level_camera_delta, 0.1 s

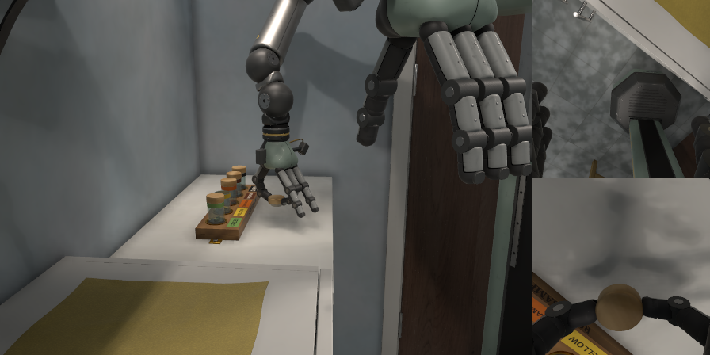R 19 321 1027, 0 100 0, 71 0 -71, 32, tips 0 -27 128, 23 92 138, 0 23 130, -23 92 138. L 129 70 391, 0 100 0, -41 0 91, 126, tips 0 76 145, 23 -74 147, 0 -74 147, -23 -74 147. Base. Camera 360, 0 25 97, 100 2 0

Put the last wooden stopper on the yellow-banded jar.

R465465495500500500486t500506498i500497502m500491497r500494504 L500500500500500500500 B500500500
